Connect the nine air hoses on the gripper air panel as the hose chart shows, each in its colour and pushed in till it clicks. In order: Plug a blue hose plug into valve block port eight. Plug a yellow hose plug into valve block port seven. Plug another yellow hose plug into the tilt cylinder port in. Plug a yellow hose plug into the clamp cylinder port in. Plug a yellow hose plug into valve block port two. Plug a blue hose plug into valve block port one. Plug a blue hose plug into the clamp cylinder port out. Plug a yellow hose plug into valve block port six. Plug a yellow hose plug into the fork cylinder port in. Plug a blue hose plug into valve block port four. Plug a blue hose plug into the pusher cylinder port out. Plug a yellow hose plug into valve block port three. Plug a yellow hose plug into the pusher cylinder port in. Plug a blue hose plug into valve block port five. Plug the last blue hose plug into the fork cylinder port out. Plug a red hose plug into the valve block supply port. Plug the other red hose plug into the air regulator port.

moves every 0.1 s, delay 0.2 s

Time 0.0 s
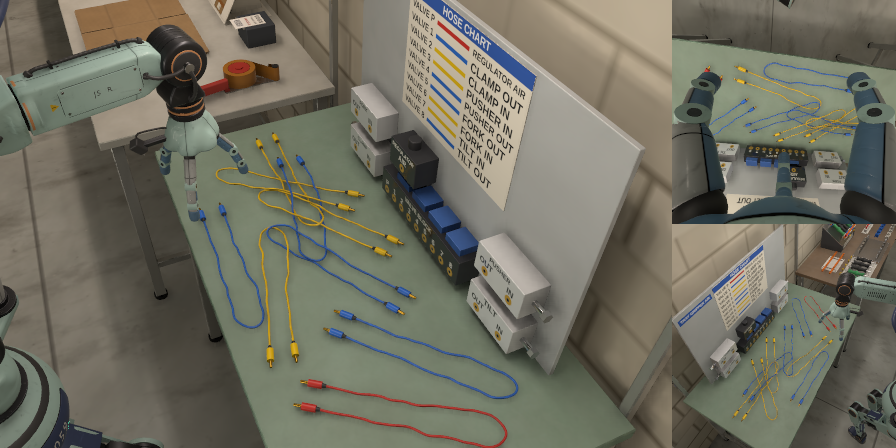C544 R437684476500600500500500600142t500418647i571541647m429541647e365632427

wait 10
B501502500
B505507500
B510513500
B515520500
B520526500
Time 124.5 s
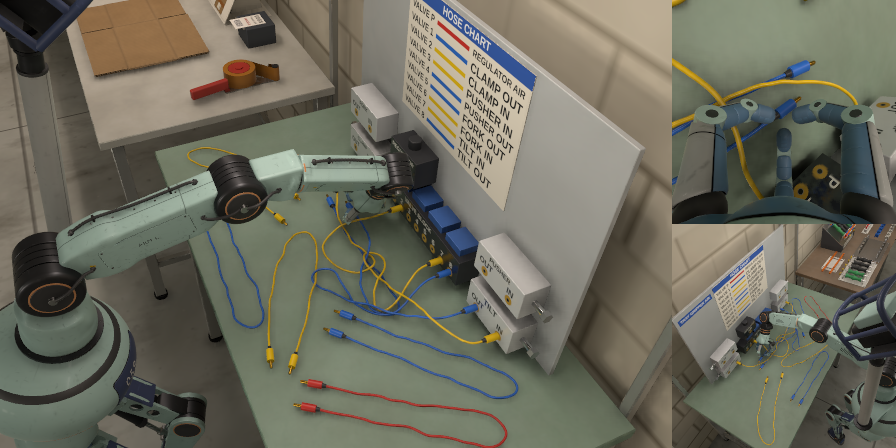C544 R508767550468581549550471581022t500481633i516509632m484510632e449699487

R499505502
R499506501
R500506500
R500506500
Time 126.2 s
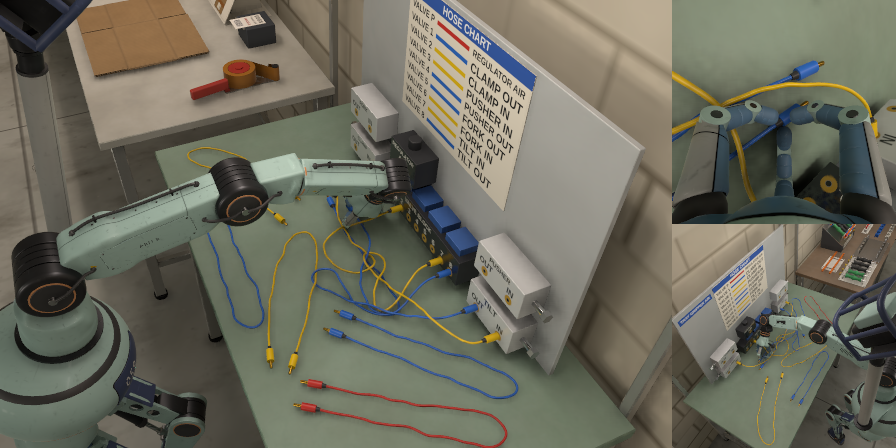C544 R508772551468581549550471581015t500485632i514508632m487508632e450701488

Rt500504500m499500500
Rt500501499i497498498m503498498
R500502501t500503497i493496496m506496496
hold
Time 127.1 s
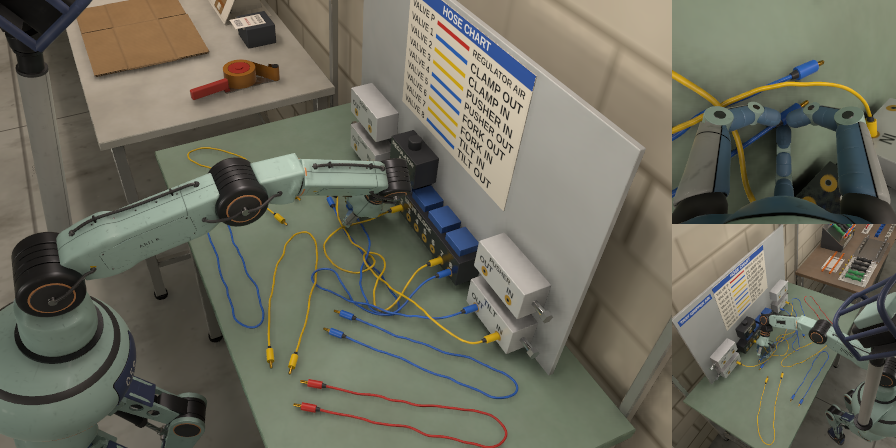C544 R508772551468581549551471581010t500487633i510506631m488507633e450701488

Ri497498499
hold
Rt500505497i496498499m508496495
Rt500506496m509495494
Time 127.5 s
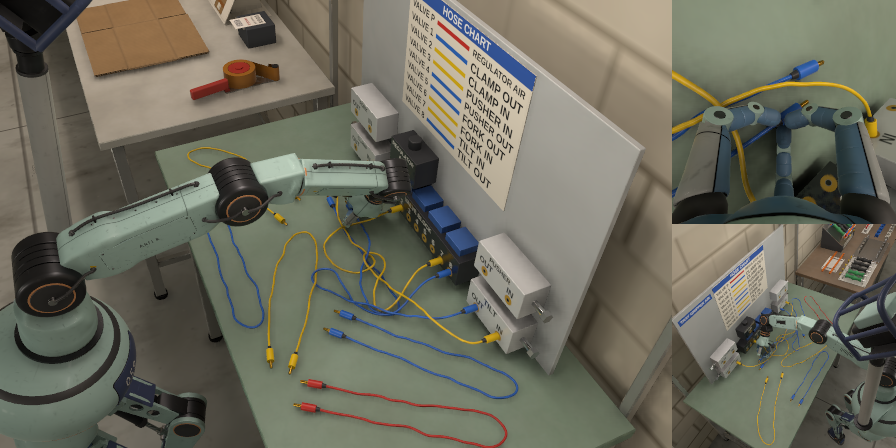C544 R508772551468581549551471581008t500487633i508505629m488507633e450701488

R500501500i495497498
R500500500
R500498501503500502500
R500495500507500505500t500507495i495497498m510494493
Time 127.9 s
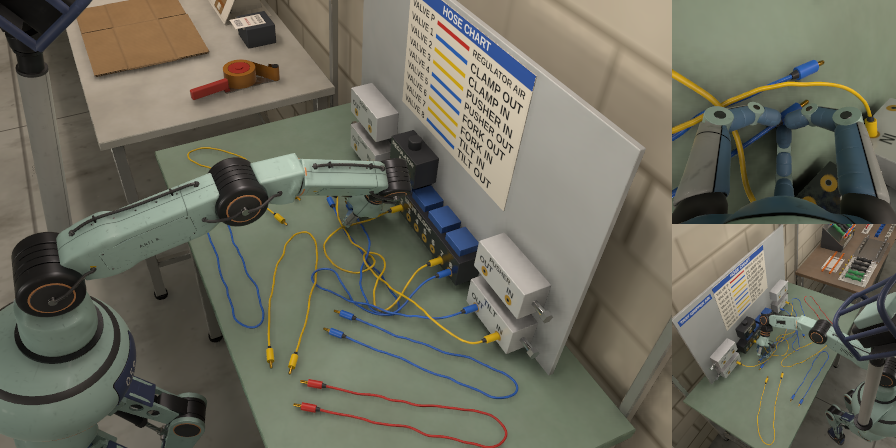C544 R508772551468581549551471581008t500487633i508505629m488507633e450701488

R501492500510500507500
R501490500512500508500t500505498i498499500m506495496
R498491499508500506500t500506497i497499499m507495495
R496492499503500503500t500507496i496498498m508494493
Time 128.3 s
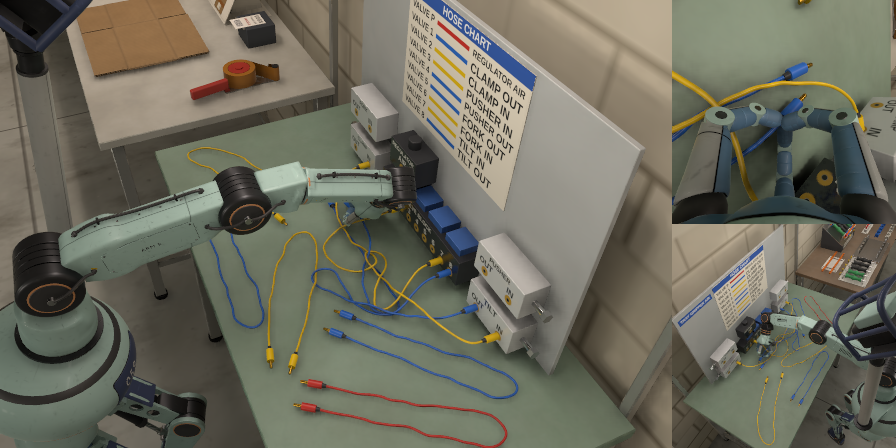C544 R508769551462573557553466578003t500489632i505503628m491506632e451705486

R494493501501502502500t500506496i497498498m508494494
R493495503500504503500t500505497i498499499m507495495
R492494505499506504500
R491495507499507504500
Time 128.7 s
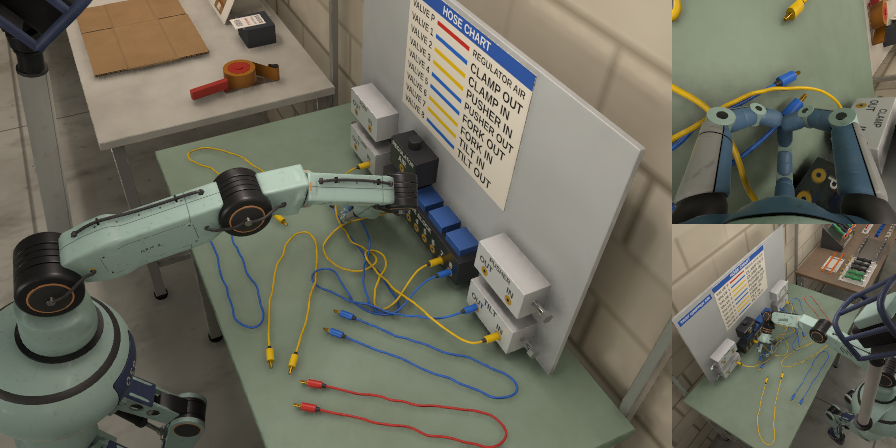C544 R506766552460568562557465575002t500490632i505503628m491506632e452704484

R490496508499509503500
R490496509498510502500
R491496510498511501500t500506497i497498499
R493496510498512501500
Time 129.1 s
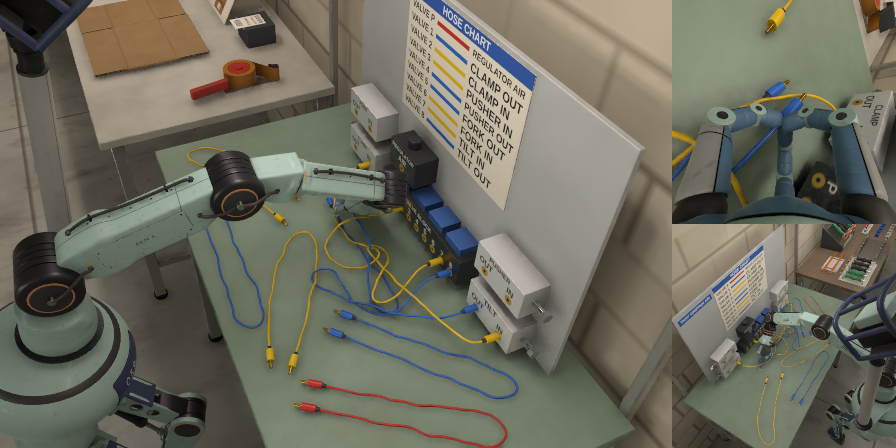C544 R503764554463567565565469569002t500490632i505503629m491506632e449694484

R494496510498513501500t500505497i498498499
R494497510498513500500i497498499
R495498509498514500500t500506496i496497498m508494494
R496497508498515499500i497498498
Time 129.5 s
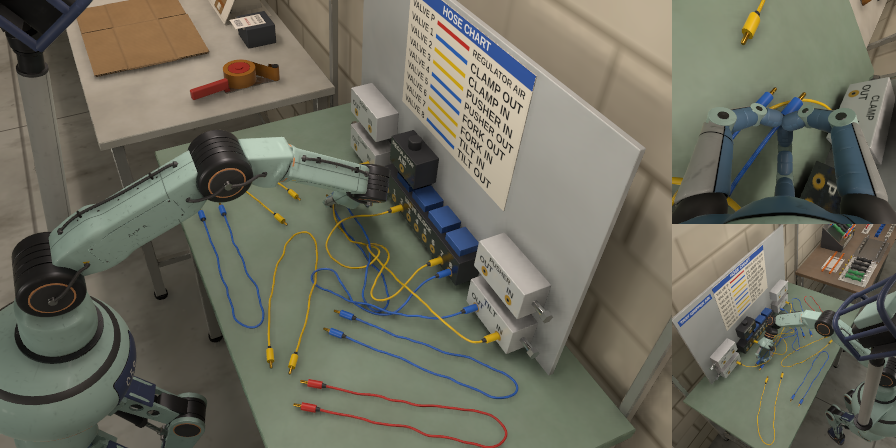C544 R500762559475568569579472555002t500490633i505503629m491507633e444682484

R498497507498515499500i496497498
R499497506498516499500t500507495m509493493
R500498504497516498500t500506496m508494494
R500498502497516497500t500507495m509493493
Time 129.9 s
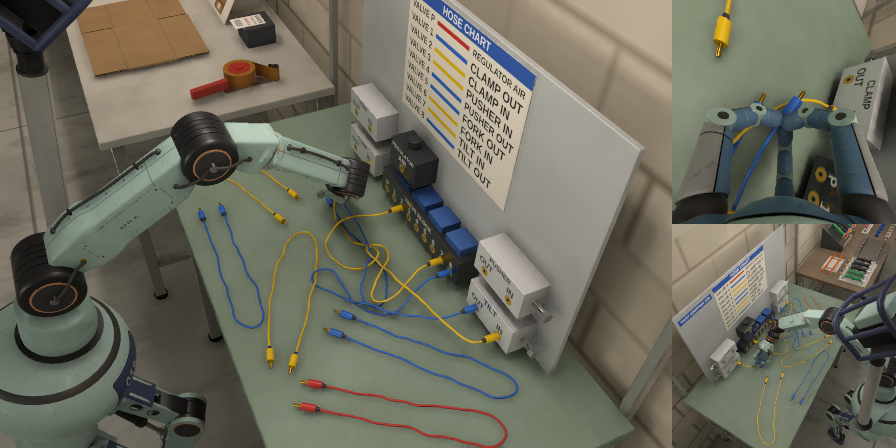C544 R499761563492570571589473537002t500490633i505503629m491507633e439672484

R501498501497516497500t500508495i494497497m510493492
R502499500497516498500i494496496m511492491
R503499498497516498500
R503499496497516497500t500509494
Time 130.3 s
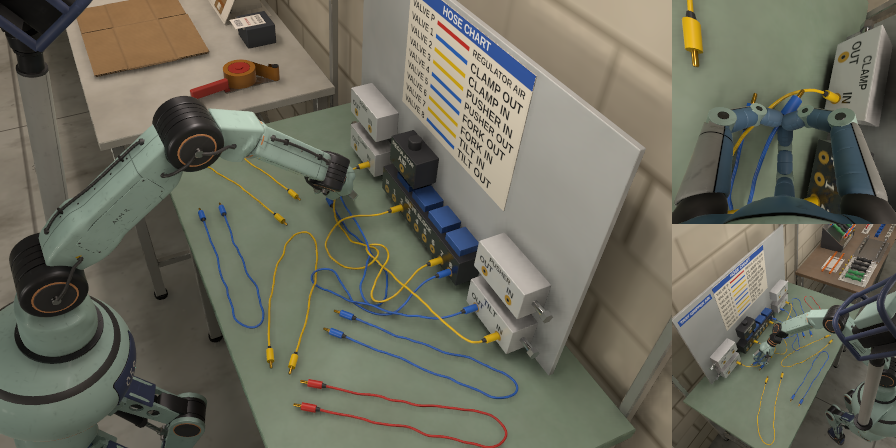C544 R500760563511573568594471516002t500490633i505503630m491507633e433665485

R503499495497516496500
R504499494497517496500
R504499492497517497500
R504500491497516497500
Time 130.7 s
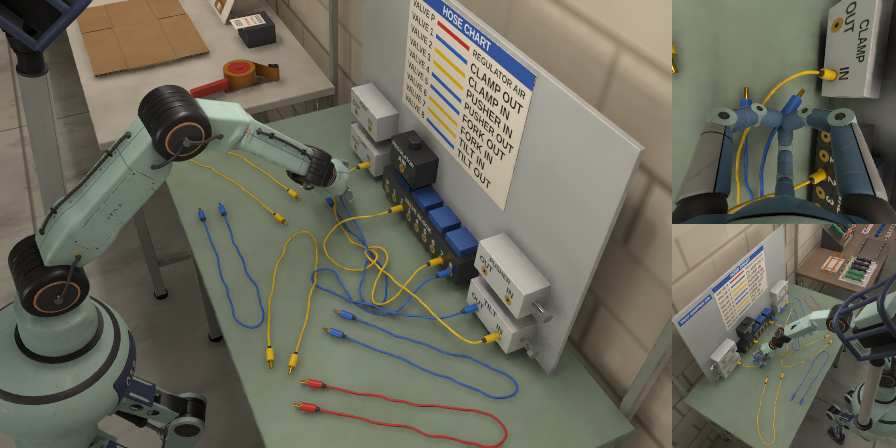C544 R502760561530574560594467494001t500490633i505503630m492507634e428659485

R504500489497516496500t500507495i495497497m510493492
R504500489497516496500t500506496i496498498m508493493
R504501488496516496500t500507496i496497498
R505502488496515496500i496498498
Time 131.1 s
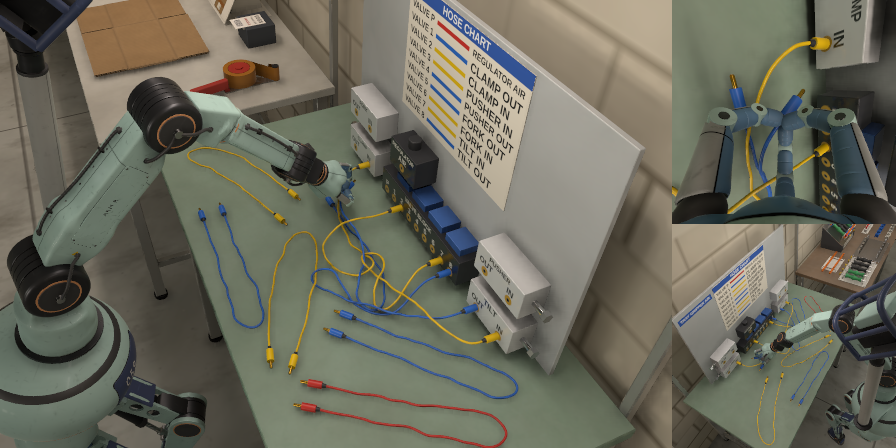C544 R504760557547574548588462473001t500490633i505503630m492507634e424656486

R505502487497514496500
R505502487497514496500
R507502488497515495500
R509503488497515495500i496497497
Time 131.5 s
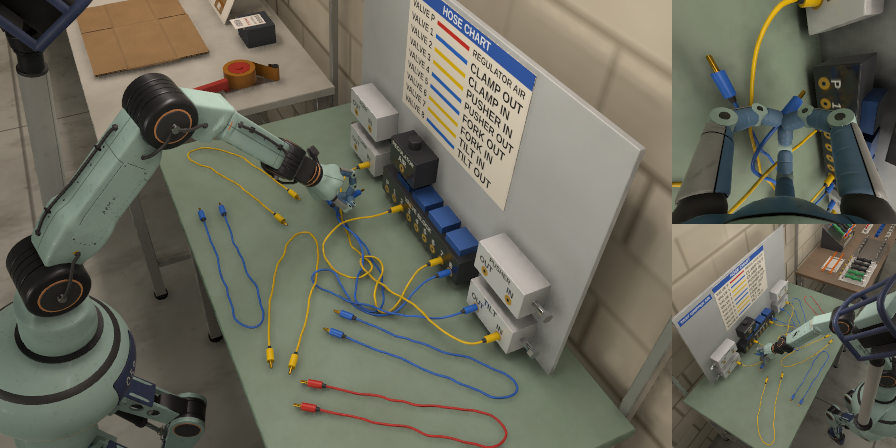C544 R507760551560573533578456456001t500490634i505503630m491507634e422655488

R513504491497514495500
R517505494498512495500m509493493
R519506499499509495500t500507495
R518505503500505497500
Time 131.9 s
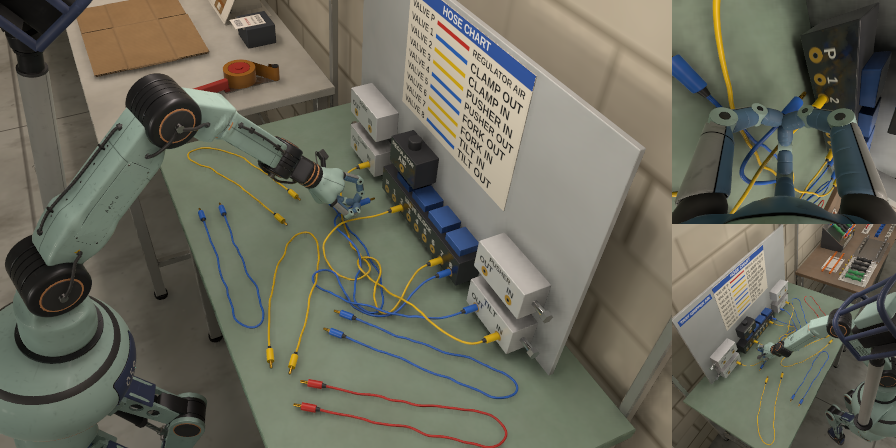C544 R512762546570570516564449443001t500490634i505503630m491507634e422657492

R514504504501502498500i495497497
R510503503501501498500i496497497
R506502502
R504501502
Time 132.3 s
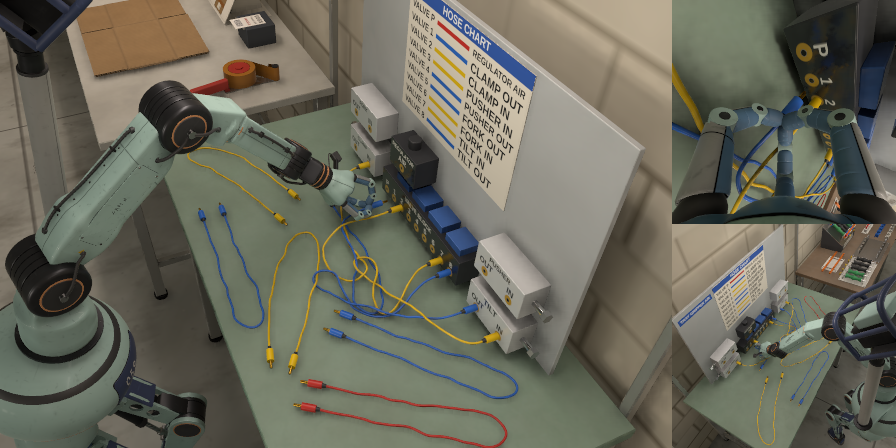C544 R519764547574567511558446438001t500490634i505503630m492507634e426663495

hold
hold
hold
R500499501i496497498
R501498503t500506496i497498498m508494494
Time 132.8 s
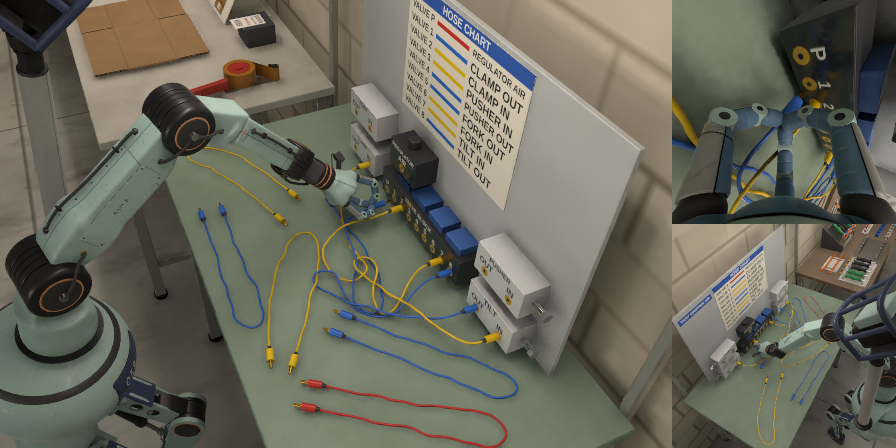C544 R521764547574566511557446438001t500490634i505503630m492507634e427665496

R501498505
R501498505
R501497505500500499500m507494494
R501498504
